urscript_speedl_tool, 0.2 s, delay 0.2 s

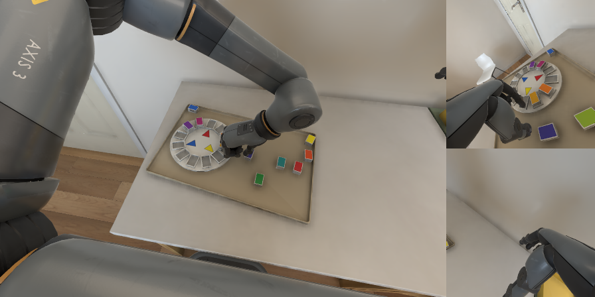R 490 250 320, 0 100 0, 17 0 99, 96, tips 17 -13 122, 29 106 123, 6 107 125, -18 107 121. L 38 437 296, 1 100 1, 99 -1 -13, 20, tips 17 -21 123, 26 -71 125, 6 -44 75, -13 -40 67. Camera 1275, 0 82 57, 100 0 0

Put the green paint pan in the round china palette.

speedl(in_tool([-0.002, -0.001, 0.000, 0.00, 0.00, 0.00]), a=5) # right
rq_move(0) # right
set_thumb([0.000, 0.000, 0.000]) # right
set_index([0.000, 0.000, 0.000]) # right
set_middle([0.000, 0.000, 0.000]) # right
set_ring([0.000, 0.000, 0.000]) # right
speedl(in_tool([-0.103, 0.105, 0.028, 0.00, -0.01, -0.04]), a=5) # left
rq_move(218) # left
set_thumb([0.000, -0.007, 0.001]) # left
set_index([0.000, 0.008, 0.001]) # left
set_middle([0.000, 0.000, -0.008]) # left
set_ring([0.000, 0.002, -0.006]) # left
